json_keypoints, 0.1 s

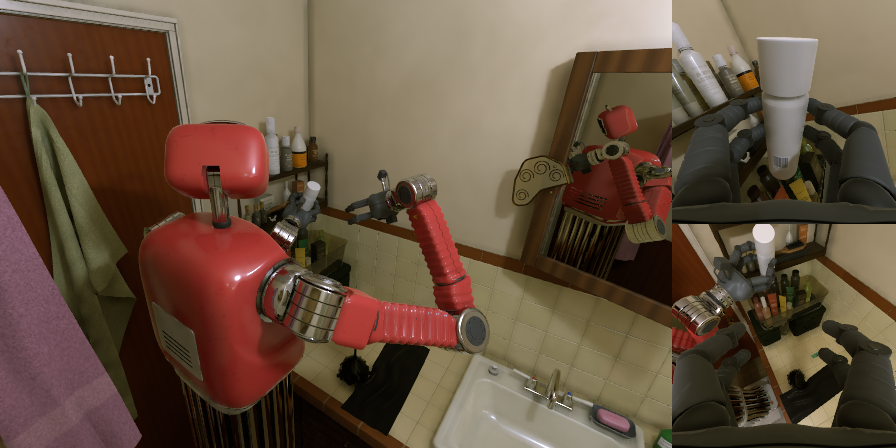R 434 -87 745, 34 77 -54, 91 -42 -4, 85, tips 18 -50 147, 18 51 147, -18 51 147, -18 -51 147. L 509 208 691, 91 39 13, 41 -82 -40, 42, tips 18 29 146, 18 -28 146, -18 -27 146, -18 29 146. Camera -362 -559 1106, 74 54 -39, 59 -80 2
{"right": {"points": [393.2, -179.2, 809.6, 386.3, -64.4, 747.0, 481.2, -108.8, 742.9], "thumb": [18.4, -50.2, 146.7], "index": [18.4, 50.7, 146.7], "middle": [-18.4, 50.7, 146.7], "ring": [-18.4, -50.7, 146.7]}, "left": {"points": [399.7, 161.5, 675.5, 521.8, 182.8, 678.7, 496.7, 233.3, 703.5], "thumb": [18.4, 29.5, 145.6], "index": [18.4, -28.2, 146.0], "middle": [-18.4, -27.5, 145.9], "ring": [-18.4, 29.2, 145.9]}}

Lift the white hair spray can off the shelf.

{"right": {"points": [402.3, -164.9, 785.2, 400.5, -53.8, 715.9, 492.2, -104.1, 712.0], "thumb": [18.4, -50.1, 147.2], "index": [18.4, 50.4, 147.1], "middle": [-18.4, 50.4, 147.1], "ring": [-18.4, -50.4, 147.1]}, "left": {"points": [392.1, 139.6, 646.1, 514.1, 148.0, 647.0, 502.2, 188.2, 667.7], "thumb": [18.4, -2.8, 132.3], "index": [18.4, 16.6, 123.2], "middle": [-18.4, 17.2, 123.0], "ring": [-18.4, -16.0, 123.1]}}
